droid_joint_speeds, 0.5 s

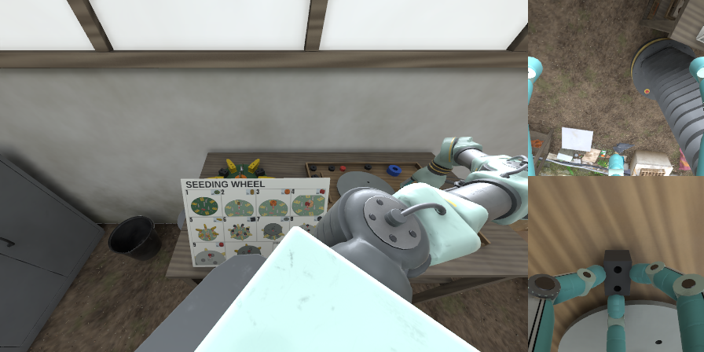R joints 99 126 -117 52 -107 85 6, -105 -791 868, 0 1 -100, 27 96 1, 27, tips 0 -20 146, 20 12 146, -18 11 147. L joints 116 35 -93 90 -114 128 -79, 496 189 1209, 0 0 -100, 0 -100 0, 142, tips 0 82 147, 71 -41 147, -71 -41 147. Torso joints 411. Base. Head -50 46. Camera 75 -65 1447, 45 -53 -72, -77 -64 0

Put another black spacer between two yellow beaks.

[-0.28, 0.17, 0.34, 1.10, -0.25, 0.09, 0.64, 0.92, 0.000, 0.002, 0.000, -0.002, 0.000, 0.000, 0.000, 0.000, 0.000, 0.00, 0.00, 0.00, 0.00, 0.00, 0.00, 0.00, 0.00, 0.000, 0.000, 0.000, 0.000, 0.000, 0.000, 0.000, 0.000, 0.000, 0.001, 0.000, 0.000, 0.000, 0.00, 0.00]
